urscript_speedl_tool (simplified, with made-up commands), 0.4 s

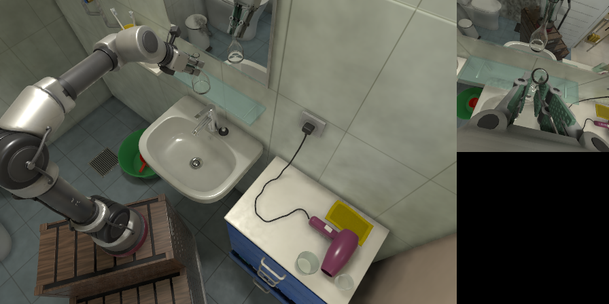R -145 670 704, 43 77 47, 74 -1 -67, 16. Camera 1112, -4 87 49, 100 5 0

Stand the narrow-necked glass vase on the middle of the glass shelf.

speedl(in_tool([0.062, -0.024, 0.071, 0.06, 0.01, -0.06]), a=5)
rq_move(255)
